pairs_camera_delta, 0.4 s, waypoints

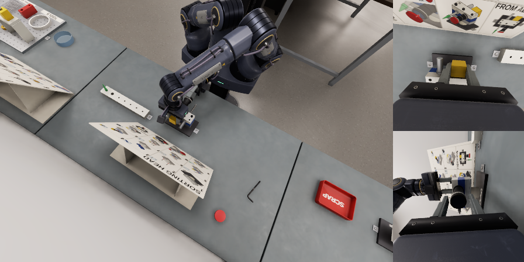R -37 -152 841, -49 78 -38, -12 37 92, 48. L -99 -55 785, -10 38 92, -86 -50 12, 33. Base. Camera 1648, 9 -39 -92

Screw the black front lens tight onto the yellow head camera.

R: position x=+1 y=+0 z=-1 rotation rx=+27.1 ry=-42.3 rz=+20.2 | L: position x=+1 y=+0 z=+0 rotation rx=+0.0 ry=+0.3 rz=-0.5 grip=-33 | base forward=+0 left=+1 turn_left=-0.1
